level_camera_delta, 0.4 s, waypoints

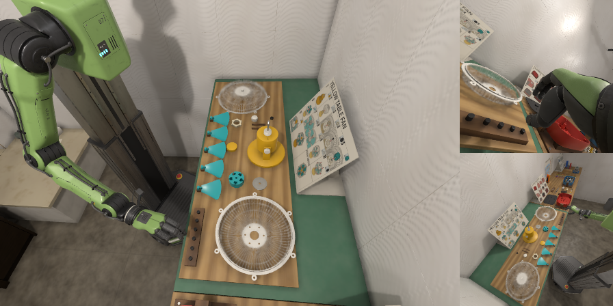R -225 762 256, 60 74 -30, 69 -67 -27, 45, tips 15 17 124, 23 77 125, 6 77 125, -10 40 66. Base. Camera 887, -5 79 61, 100 7 0

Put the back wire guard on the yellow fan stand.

R499500499500500500499t500500500i500500500m500500500r500500500 B500500597
